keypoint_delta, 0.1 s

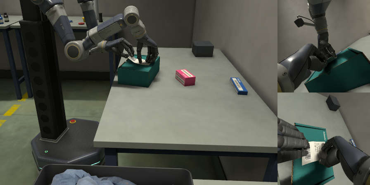R 29 402 1195, -10 99 -8, 78 13 62, 29, tips 15 24 124, 21 68 125, 4 68 125, -13 70 121, -28 72 109. L -38 390 1229, 78 57 -23, -55 82 17, 0, tips 15 -39 123, 20 -51 125, 4 -51 125, -12 -46 121, -27 -49 109. Base. Camera 1299, 0 44 90, 100 -1 0

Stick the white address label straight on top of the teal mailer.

R500504499494499497501502503t500500500i501501500m500502501r500501500l500500500 L500500500500500500500500499t500502500i500498500m500498500r500498500l500498500 B500500500
